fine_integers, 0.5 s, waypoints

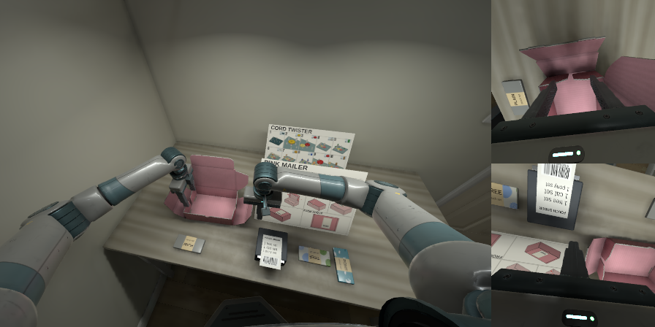R 468 -97 123, 1 1 -100, 23 97 1, 0. L 617 215 79, 2 0 -100, 97 -23 2, 78. Base. Camera 131 -10 807, 68 -6 -73, -9 -100 0
46799,-9656,12304,3664,31132,144,0,61689,21462,7864,24562,19414,208,7787,0,0,0

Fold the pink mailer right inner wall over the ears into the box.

50866,-12112,10656,3676,31228,15,0,60871,21748,5475,24644,19471,-13,8014,6,-9,-1
